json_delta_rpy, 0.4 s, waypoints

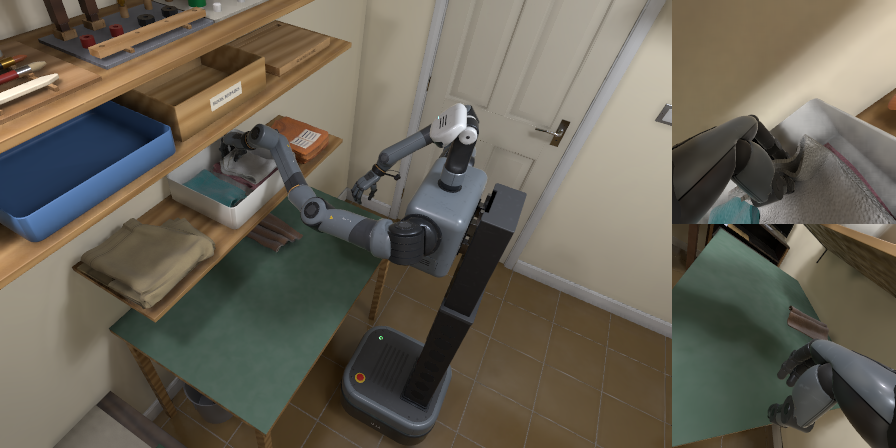R 428 -364 95, 1 0 -100, 59 81 0, 36, tips 17 20 124, 26 73 124, 6 73 125, -15 73 121. L 836 11 408, 33 -1 -94, -94 0 -33, 5, tips 11 -26 123, 23 -45 123, 6 -49 125, -13 -49 121. Base. Camera -58 998 1365, 29 -64 -71, -88 -47 7

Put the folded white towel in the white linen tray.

{"right": {"position": {"x": 0.1, "y": -0.1, "z": 0.0}, "thumb": {"thumb_x": -0.1, "thumb_y": -0.6, "thumb_z": 0.4}, "index": {"index_x": 0.3, "index_y": 0.7, "index_z": -0.1}, "middle": {"middle_x": 0.0, "middle_y": 0.6, "middle_z": 0.0}, "ring": {"ring_x": -0.5, "ring_y": 0.0, "ring_z": 0.0}}, "left": {"position": {"x": 1.4, "y": -0.6, "z": -6.1}, "rotation": {"roll": 0.1, "pitch": 4.1, "yaw": -0.8}, "grip": 0.00, "thumb": {"thumb_x": 9.0, "thumb_y": -33.8, "thumb_z": -12.4}, "index": {"index_x": -1.0, "index_y": 16.0, "index_z": -8.5}, "middle": {"middle_x": 0.0, "middle_y": 11.6, "middle_z": -6.6}, "ring": {"ring_x": 0.6, "ring_y": 1.3, "ring_z": -0.6}}}
